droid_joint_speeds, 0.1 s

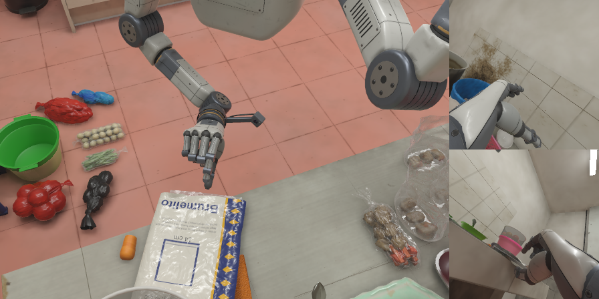R joints 7 14 -75 82 -111 -65 122, 380 71 794, 91 27 -32, 30 10 95, 20, tips 15 22 125, 16 70 125, 6 43 74, -10 40 65, -22 39 59. L joints 69 31 31 115 -12 -90 52, 378 547 1317, 94 30 -17, 25 -93 -27, 96, tips 15 12 123, 21 -106 124, 4 -106 125, -13 -107 122, -28 -104 102. Torso joints 527. Camera 757 275 1459, -55 -24 -80, -40 92 0

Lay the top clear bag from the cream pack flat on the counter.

[0.15, -0.12, -0.05, -0.37, -0.16, -0.18, 0.28, 0.87, 0.000, 0.000, 0.000, 0.000, 0.000, 0.000, 0.000, 0.000, 0.000, 0.000, 0.000, 0.000, 0.000, 0.000, 0.000, 0.00, 0.00, 0.00, 0.00, 0.00, 0.00, 0.00, 0.00, 0.000, 0.000, 0.000, 0.000, 0.000, 0.000, 0.000, 0.000, 0.000, 0.000, 0.000, 0.000, 0.000, 0.000, 0.000, 0.000]
